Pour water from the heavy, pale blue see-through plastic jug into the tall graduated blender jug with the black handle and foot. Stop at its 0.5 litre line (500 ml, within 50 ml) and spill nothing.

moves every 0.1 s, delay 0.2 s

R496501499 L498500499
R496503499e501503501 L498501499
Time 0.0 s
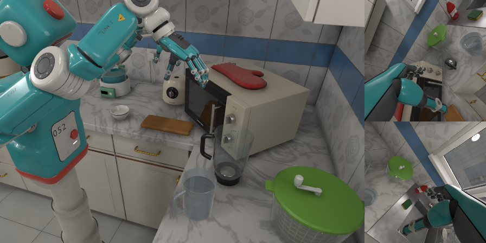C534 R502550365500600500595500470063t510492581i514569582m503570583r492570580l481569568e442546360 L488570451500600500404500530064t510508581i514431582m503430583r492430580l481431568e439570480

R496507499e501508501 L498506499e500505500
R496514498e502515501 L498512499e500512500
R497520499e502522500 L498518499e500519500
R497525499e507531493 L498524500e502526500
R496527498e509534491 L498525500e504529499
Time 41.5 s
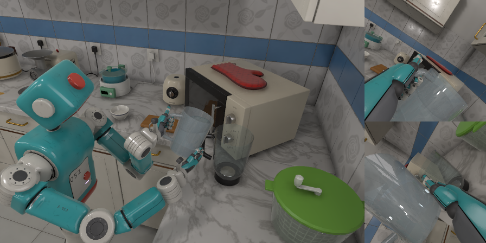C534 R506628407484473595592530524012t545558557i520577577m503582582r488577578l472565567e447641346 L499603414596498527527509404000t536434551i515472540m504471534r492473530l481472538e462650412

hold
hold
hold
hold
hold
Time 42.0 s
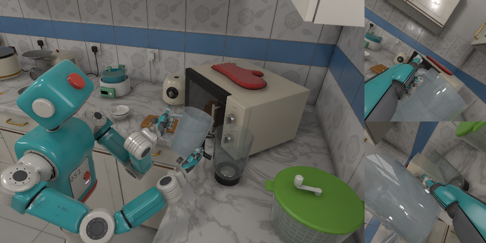C534 R506628407484473595592530524012t545558557i520577577m503582582r488577578l472565567e447641346 L499603414596498527527509404000t536434551i515471540m504471534r492473530l481472538e462650412

hold
hold
hold
hold
hold
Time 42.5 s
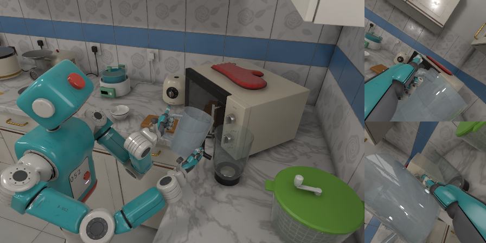C534 R506628407484473595592530524012t545558557i520577577m503582582r488577578l472565567e447641346 L499603414596498527527509404000t536434551i515471540m504471534r492473530l481472538e462650412

hold
hold
hold
hold
hold
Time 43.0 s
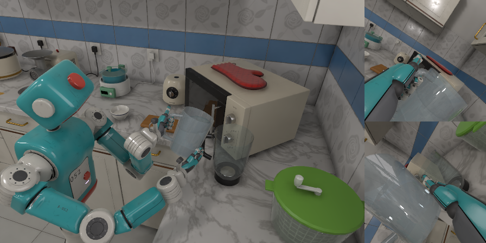C534 R506628407484473595592530524012t545558557i520577577m503582582r488577578l472565567e447641346 L499603414596498527527509404000t536434551i515471540m504471534r492473530l481472538e462650412

hold
hold
hold
hold
hold
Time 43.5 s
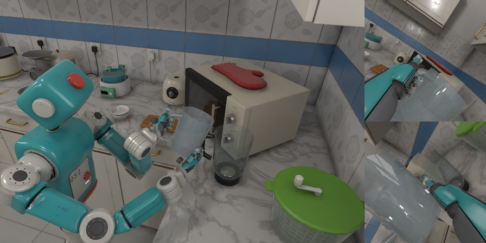C534 R506628407484473595592530524012t545558557i520577577m503582582r488577578l472565567e447641346 L499603414596498527527509404000t536434551i515472540m504471534r492473530l481472538e462650412

hold
hold
L498497499
R498498501500500501500 L499496500501500499500
R499497502501500501500 L501495501502500500500
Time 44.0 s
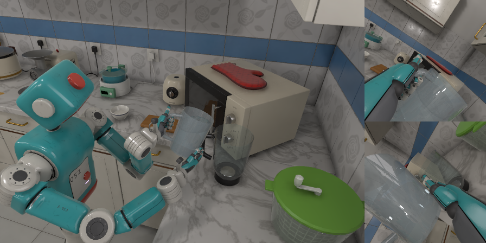C534 R506628407484473595592530524012t545558557i520577577m503582582r488577578l472565567e447641346 L499603414596498527527509404000t536434551i515471540m504471534r492473530l481472538e462650412

R500496503502500502500 L502495502502500501500
R500496505503500503500 L503494503503500501500
R501495506503500503500 L505492504504500502500
R502494507503501503500 L506491504504500503500
R502494508504501504500e505492509 L506491504504501503500
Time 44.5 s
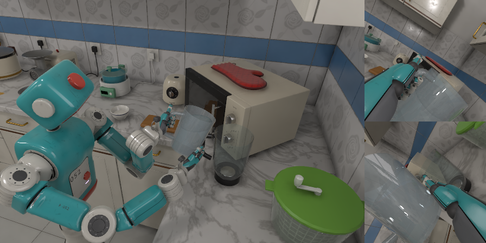C534 R507627409485470594591533525012t545558557i520577577m503582582r488577578l472565567e448640348 L501602414596500527527512404000t536434551i515471540m504471534r492473530l481472538e463649412

R501494507504501504500e505491508 L506491504504501502500
R501494506503500503500e504492509 L506491504504500502500
R501494506503500503500e504494511 L505492503504500502500
R501494506503500503500e503494511 L505492503504501502500
R500495505503501503500e503494509 L504492503503501502500
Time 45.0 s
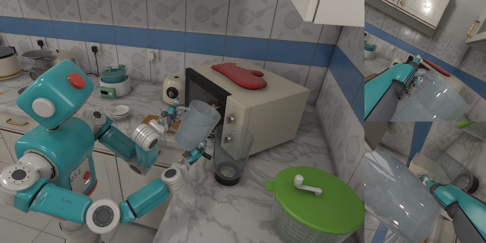C534 R510624413488463592589537526012t545558557i520577577m503582582r488578577l472565567e450637352 L506598417596505527525520405000t536434551i515471539m504471534r492473530l481472538e465646414

R499496504502501502500r500499501e502494507 L502494502502500501500
R498496502502500502500e502495506 L501495501502500500500
Re502496505
R497498500r500498501 L499497499501500500500
hold
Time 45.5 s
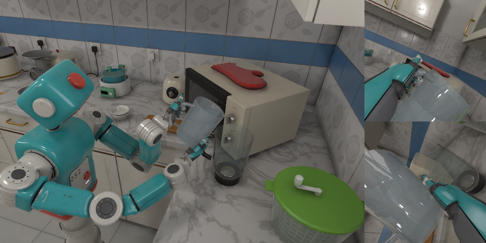C534 R512622416490459590587540528012t545558557i520577577m503582582r487578578l472565567e451635355 L508596419596508526524525406000t536434551i515472539m504471534r492473530l481472538e467644414

Rr499497501
hold
hold
hold
R496499498r500498502
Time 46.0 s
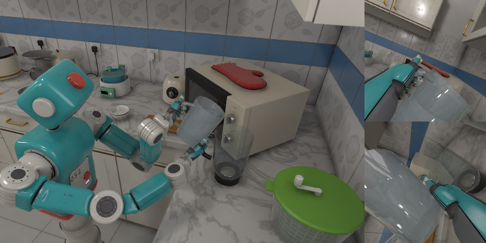C534 R512622416490458590587540528012t545558557i520577577m503582582r487578578l472565567e451634355 L509596419596509526523526406000t536434551i515472539m504471534r492473530l481472538e467644414

R496499497
hold
Rr501497501
hold
hold
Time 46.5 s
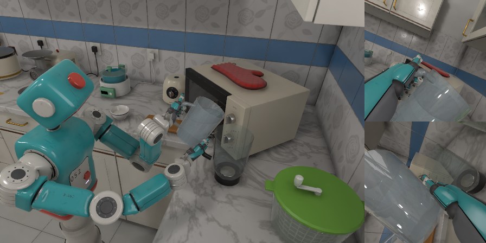C534 R512622416490458590587540528012t545558557i520577577m503582582r487578579l472565567e451635355 L509596419596509526523526406000t536434551i515472539m504471534r492473530l481472538e467644414

hold
hold
hold
Rr500497500
hold
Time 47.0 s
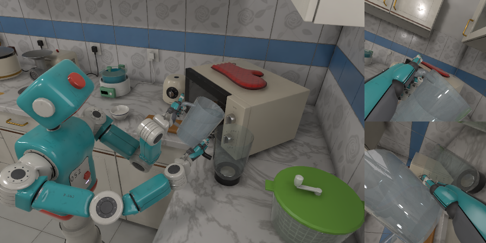C534 R512622416490458590587540528012t545558557i520577577m503582582r487577578l472565567e451635355 L509596419596509526523526406000t536434551i515472539m504471534r492473530l481472538e467644414

hold
Rr500497501
hold
Rr500497502
hold
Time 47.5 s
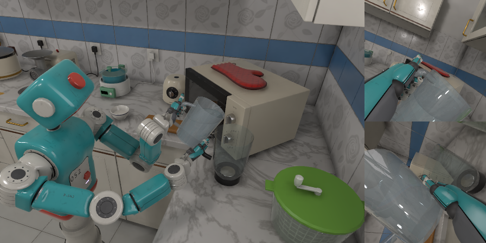C534 R512622416490458590587540528012t545558557i520577577m503582582r487577577l472565567e451635355 L509596419596509526523526406000t536434551i515472539m504471534r492473530l481472538e467644414

hold
hold
hold
hold
hold
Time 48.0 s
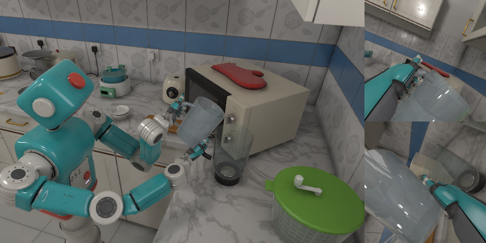C534 R512622416490458590587540528012t545558557i520577577m503582582r487577578l472565567e451635355 L509596419596509526523526406000t536434551i515472539m504471534r492473530l481472538e467644414

hold
hold
hold
hold
hold
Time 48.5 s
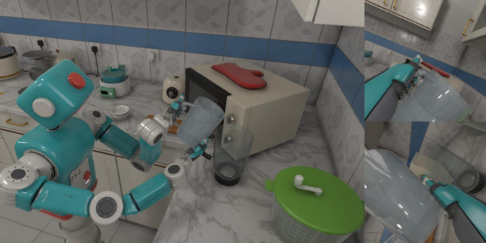C534 R512622416490458590587540528012t545558557i520577577m503582582r487577578l472565567e451635355 L509596419596509526523526406000t536434551i515472539m504471534r492473530l481472538e467644414

hold
hold
hold
hold
Rr500497502
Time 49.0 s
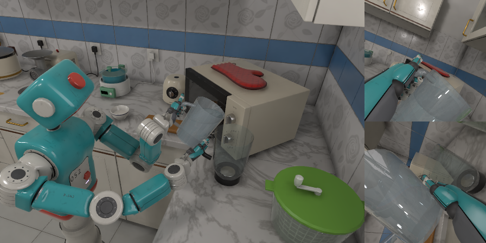C534 R512622416490458590587540528012t545558557i520577577m503582582r487577578l472565567e451635355 L509596419596509526523526406000t536434551i515472539m504471534r492473530l481472538e467644414

hold
hold
hold
Rr501496501
hold
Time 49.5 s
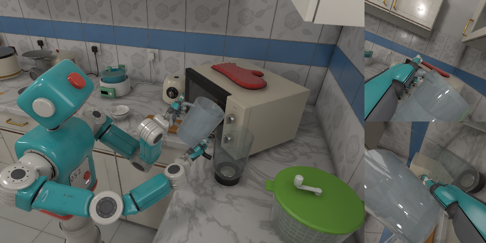C534 R512622416490458590587540528012t545558557i520577577m503582582r487577578l472565567e451635355 L509596419596509526523526406000t536434551i515472539m504471534r492473530l481472538e467644414

hold
hold
hold
hold
hold
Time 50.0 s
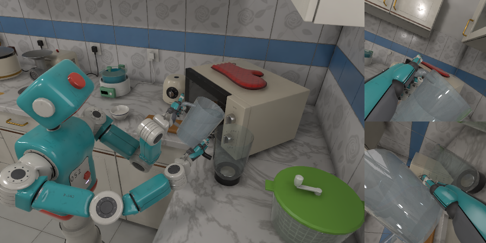C534 R512622416490458590587540528012t545558557i520577577m503582582r488577578l472565567e451635355 L509596419596509526523526406000t536434551i515472539m504471534r492473530l481472538e467644414

Rr500497502
hold
hold
R496499499500500501500 L498498500500500500500
R495500499500500502500 L499499500500500501500
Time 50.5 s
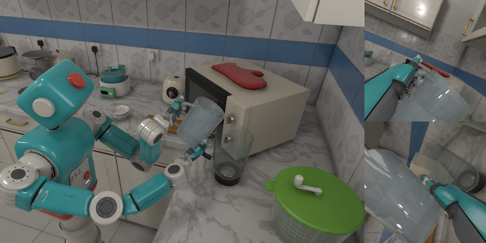C534 R512622416490458590587540528012t545558557i520577577m503582582r488577578l472565567e451635355 L509596419596509526523526406000t536434551i515472539m504471534r492473530l481472538e467644414

R495500499500500504500 L501499499501500502500
R495501499500500505500r500496501e502495495 L501499499501500503500
R495500499500500505500r500496501e502494495 L501499499500500504500
R495500498500500505500e501495496 L502499499500500505500
R495500499500500505500 L502498499500500504500
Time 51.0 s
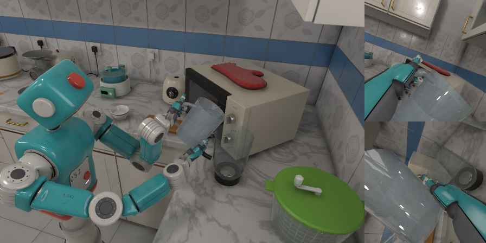C534 R511623416493458590585545528012t545558557i520577577m503582582r488578578l472565567e451634353 L510597419595514527522527406000t536434551i515472539m504471534r492473530l481472538e467643414

R495500499500500506500r500496501 L502499500500500504500
R495500499500500506500 L502499500501501504500
R496500499500500505500 L502498499501501504500
R496499500501500504500 L501498499500500503500
R496499499501500504500 L501498499500500503500
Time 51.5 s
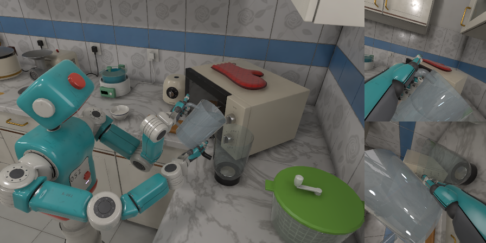C534 R511624416497458590580553528012t545558557i520577577m503582582r488578577l472565567e452632349 L512598419594524526519529406000t536434551i515472539m504471534r492473530l481472538e468641413

R496499499500500504500r499496502 L501499499501500503500
R496499499500500504500 L501498499501500503500
R495499500500500504500 L501498499500500503500
R495498500500500504500 L500498499500500503500
R496498499500500504500 L500498499500500503500
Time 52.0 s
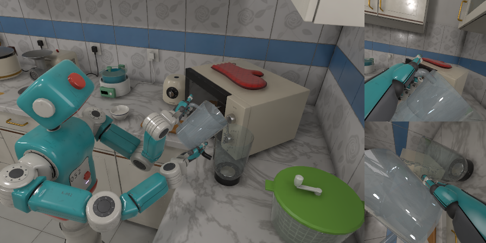C534 R511624416501457590576559528012t545558557i520577577m503582582r487577578l472565567e452630348 L514598419591531526516531406000t536434551i515472539m504471534r492473530l481472538e469639412

R496498499500500504500 L501498500500500503500
R496498499500500504500r500496502 L501498500500500503500
R496498499500500504500 L501497499501500503500
R496498499500499505500 L501497499501500503500
R495497500501499505500e500501502 L501497499500500503500
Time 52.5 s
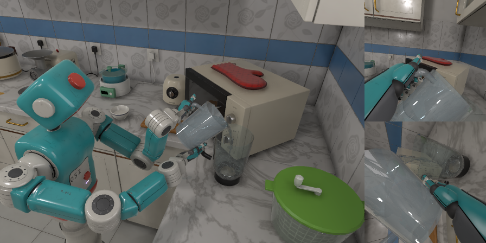C534 R510624416504457590571565527012t545558557i520577577m503582582r487577578l472565567e452628347 L515598419589538526514532406000t536434551i515472539m504471534r492473530l481472538e469637411

R495497500501500504500e500502502 L501497499500500503500
R496498499500500504500r499496502e500500501 L500498500500500503500
R496497499500500504500e501498501 L500498500500500503500
R496497499500500504500e501498501 L501497499500500503500
R496497499500500504500 L501497499501500503500
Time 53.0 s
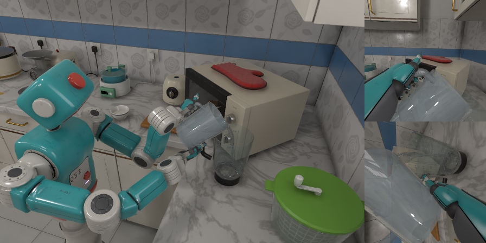C534 R510624416507458590565570528012t545558557i520577577m503582582r488577578l472565567e452627346 L517598419586545526512533406000t536434551i515472539m504471534r492473530l481472538e470635410

R496497500500500504500 L501497499501500503500
R496496500500500504500r498495502 L501497499500500503500
R496496499500500504500 L501497499500500503500
R496496499500500504500 L501497500500500503500
R496496500501500504500 L501497500500500503500
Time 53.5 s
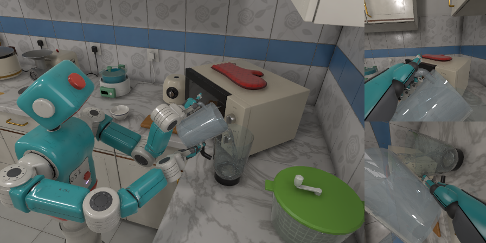C534 R509623416510458590560575528012t545558557i520577577m503582582r488577578l472565567e452624345 L518598419582551526509534406000t536434551i515472539m504471534r492473530l481472538e471632409

R496496500501500505500 L501497499500500503500
R496496500500500505500r499495501 L501497499500500503500
R496496499500500504500 L501497499501500503500
R496496499500499504500 L501497499501500503500e503492503
R496497499500499504500 L501497500500500503500e503493505
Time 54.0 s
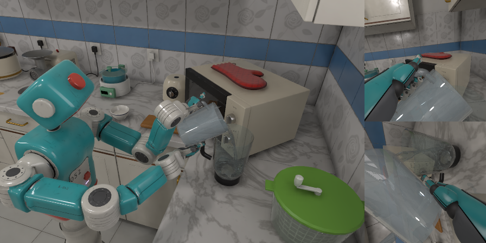C534 R509622416514459590554580528012t545558557i520577577m503582582r487577578l472565567e453621344 L520597419578557526507534406000t536434551i515472539m504471534r492473530l481472538e471629409

R496496500500500504500 L501497500500500503500e502493503
R496496500500500504500r499496502 L501496500500500503500
R497496499500500504500 L501497499500500503500
R497496499501500505500e501502503 L501497499500500503500
R497496499501500505500e501503503 L502497499500500503500
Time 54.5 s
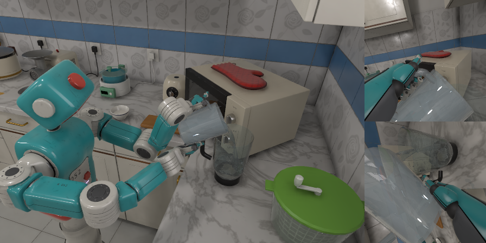C534 R509620416516460590548583528012t545558557i520577577m503582582r488577578l472565567e453618344 L522597419573563527504535406000t536434551i515472539m504471534r492473530l481472538e473625410

R497496500500500504500e501502504 L502498499500500503500
R496496500500500504500 L501498500500500503500
R496496499500500504500 L500498500501500503500
R497496499500500503500 L500498499501500502500
R497497499500500503500r498496501 L500498499500500501500
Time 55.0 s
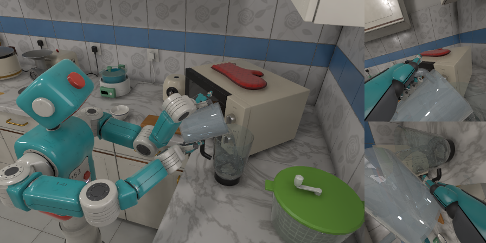C534 R509619416520462590541587528012t545558557i520577577m503582582r488577578l472565567e453617345 L523596419568568526501535406000t536434551i515472539m504471534r492473530l481472538e473621409

L500498500
L499499500500500500500
hold
Rr497497502
hold
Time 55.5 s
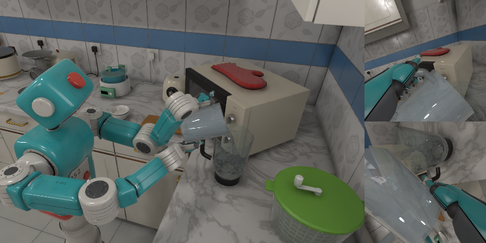C534 R509618416521463590538588528012t545558557i520577577m503582582r488577578l472565567e453615345 L524596419565571527500535406000t536434551i515472539m504471534r492473530l481472538e473619409

hold
hold
Rr498497501
R497499500500500499500 L496499499500500497500
R497501500500500496500 L494499500500500494500e500508504
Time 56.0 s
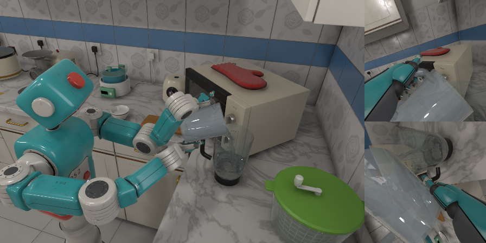C534 R509618416521463590538588528012t545558557i520577577m503582582r487577579l472565567e453615345 L524596419565571527500535406000t536434551i515472539m504471534r492473530l481472538e473619409

R497504499500500492500 L491500500500500491500e500513505
R497506499500500489500 L488501500500500488500e499518505
R497507499500500488500r498497501 L487502500500500486500
R498507499500500487500 L487503500500500486500
R499506499500500487500 L488503500500500486500
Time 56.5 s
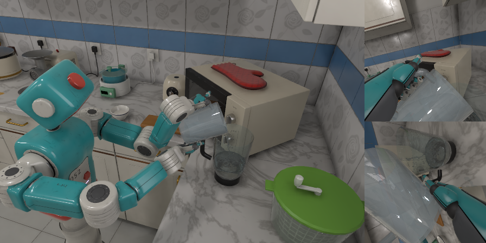C534 R509620416517461590547584528012t545558557i520577577m503582582r487577578l472565567e453619344 L522596419572564526503535406000t536434551i515472539m504471534r492473530l481472538e473624411

R499505499500500488500 L488502500500500486500
R499504500500500489500 L489501499500500487500
R499503499500500490500r499496501 L491501499500500489500
R499501499500500492500 L492500500500500491500
R498500499500500494500 L493499500500500492500
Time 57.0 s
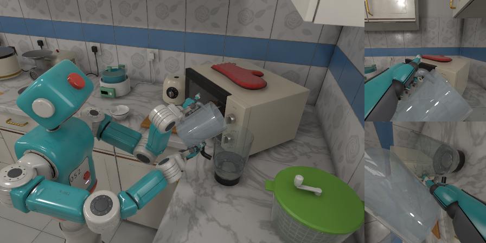C534 R510623416508458590565571527012t545558557i520577577m503582582r487577578l472565567e452628346 L517598419585546526511533406000t536434551i515472539m504471534r492473530l481472538e471633413

R498500499500500496500 L495499500500500494500
hold
hold
hold
hold
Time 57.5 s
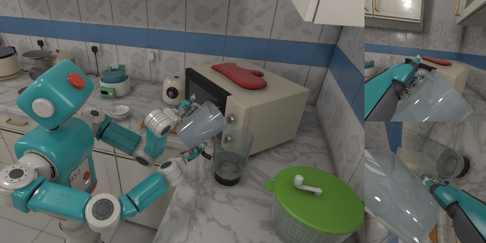C534 R510624416504458590572564527012t545558557i520577577m503582582r487577578l472565567e451632348 L515598419589537526514532406000t536434551i515472539m504471534r492473530l481472538e471637414

hold
hold
hold
hold
Rr499497502
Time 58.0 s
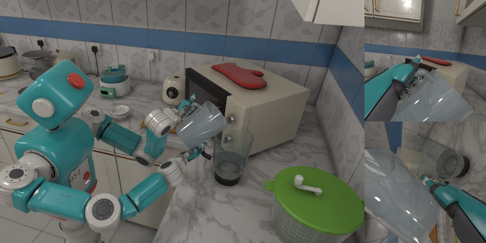C534 R510624416504458590572564527012t545558557i520577577m503582582r487577578l472565567e451632348 L515598419589537526514532406000t536434551i515472539m504471534r492473530l481472538e471637414

hold
hold
hold
hold
hold
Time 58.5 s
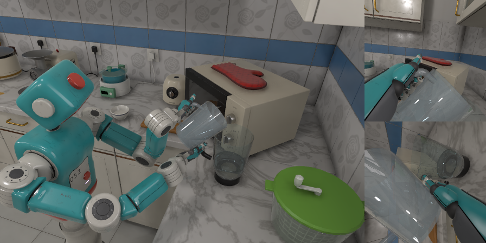C534 R510624416504458590571564527012t545558557i520577577m503582582r487577578l472565567e451632348 L515598419589537526514532406000t536434551i515472539m504471534r492473530l481472538e471637414

Rr500496501
L498499499
R496498498500499499500e501497500 L497499498500499498500
R496498495499499498500 L496498497499499497500
R497498492497499497500 L495498495497499496500
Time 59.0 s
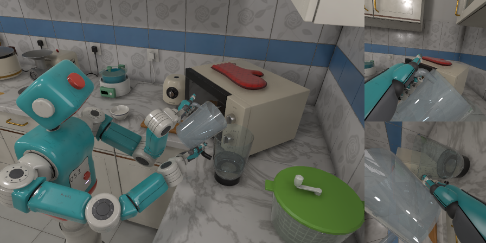C534 R510624416504458590571564527012t545558557i520577577m503582582r488577578l472565567e451632348 L515598419589537526514532406000t536434551i515472539m504471534r492473530l481472538e470637414

R497498489496499496500 L494499493496499495500
R496498487496499495500r499496502 L493500492496499494500
R496499483496499495500 L492500490496498493500
R495501476496498495500r499496502 L491501489496498492500
R494502467497499495500 L491504486496499492500e497504496
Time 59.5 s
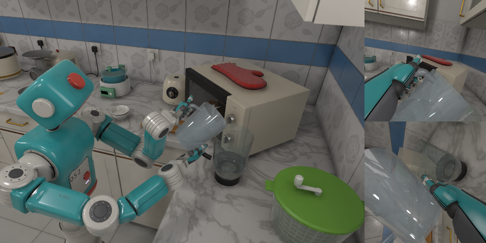C534 R510624411499462593575561525012t545558557i520577577m503582582r488578578l472565567e451630345 L513598416591533526518526405000t536434551i515472539m504471534r492473530l481472538e470637411

R492502459498499495500 L490507482497499491500e498504499
R490502455498500496500r498495502 L490510479498499491500l500499498e496507498
R489502452499501497500 L490513477499500490500e492510494
R487501451499502497500r498493503 L490516475499500490500e490512492
R485500451499503497500 L491518476500500490500l500499498e489512491
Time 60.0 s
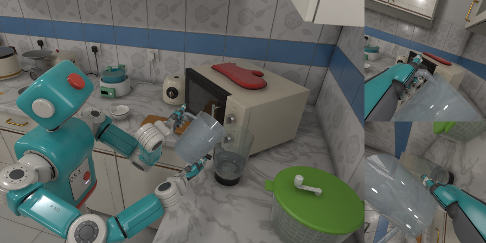C534 R508626394495468594580555523012t545558557i520577577m503582582r488580577l472565567e446633333 L509601408594523526523517404000t536434551i515472539m504472534r492473530l481472538e468639409

R484499453500504498500r501502499 L492520478500500490500e489512493
R483498454500505498500r501504498 L495522481500500491500
R482498455499506498500 L499525485501500492500
R481497457500506499500r501502499 L502527490501500492500
R481496460500506499500 L503528493501500492500e495508504
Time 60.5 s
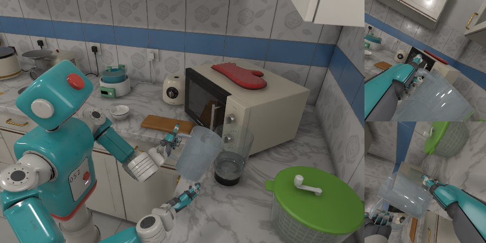C534 R501626367499469595584552518012t545558557i520577577m503582582r487575579l472565567e434635318 L506611395596506526525512404000t536434551i515472539m504472534r492473530l481472538e462645405

R482496463500507499500 L503528494501500493500e497506504
R484496466500507499500 L503527495502500493500e497505502
R485496468500506500500 L503525496502500494500e496504500
R486497471500506500500e485500494 L502524498501500495500e496503499
R488497474500506500500e487502497 L501522500501500495500e497503499
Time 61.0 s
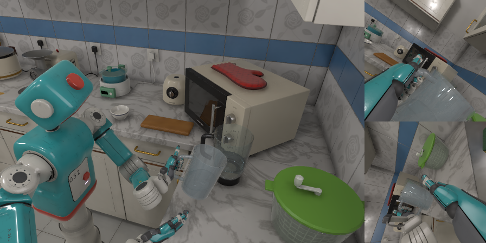C534 R493625346511469594586550507012t545558557i520577577m503582582r488577578l472565567e419635308 L508626390596492526527512404000t536434551i515472539m504472534r492473530l481472538e459650407

R490497479500505500500 L501519501501500495500
R492498483500504500500 L500517501501500496500
R493498487500503499500 L498515501500500497500
R495499492500502499500e499503501 L497513502500500498500
R497499497e502504502 L496512502500500498500
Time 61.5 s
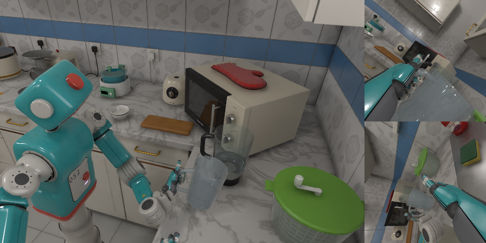C534 R487624332520469593586551499012t545558557i520577577m503582582r488577578l472565567e411634306 L509638389595484526528512405000t536434551i515472539m504472534r492473530l481472538e457653407

Re503503502 L496510501499500499500
L495509501498499500500
L493508501497499501500
L492508501496499501500
L493508501496499502500
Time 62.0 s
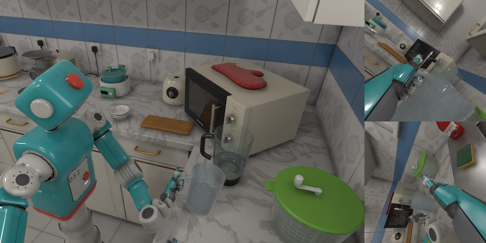C534 R487623329521469593587550497012t545558557i520577577m503582582r488577578l472565567e410635306 L508645388595482526528510405000t536434551i515472539m504472534r492473530l481472538e455654406

L494508501496499503500i500498499e490503492
L495507502496499503500e487504491
L496505502497499502500e489503492
L497503502498500502500t502501500e493501494
Lt503501501e496500496
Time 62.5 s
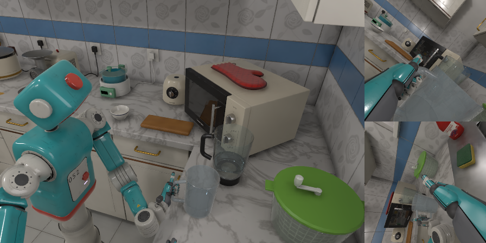C534 R486623329521469593587550497012t545558557i520577577m503582582r488577578l472565567e410635306 L504649388595487529530505405000t536434551i515472537m504472533r492473531l481472538e450656403

Lt505502501
Lt504502501
R499499501
hold
L498501501
